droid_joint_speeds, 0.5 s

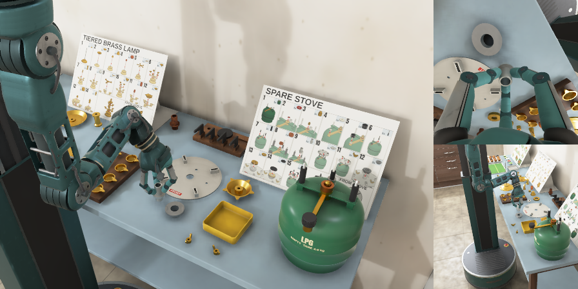R joints -98 -6 108 -40 -94 -104, 110 281 63, 0 0 -100, -96 -27 0, 19, tips 0 -18 153, 15 9 152, -15 9 153. Torso joints 743. Base. Camera 717 -436 928, -39 69 -61, 87 49 0

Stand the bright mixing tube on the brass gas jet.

[0.47, 0.14, 0.34, 0.08, -0.11, -0.64, 0.97, 0.000, 0.005, -0.003, -0.007, -0.005, -0.003, 0.004, -0.003, -0.002, 0.000, 0.000, 0.000, 0.000]
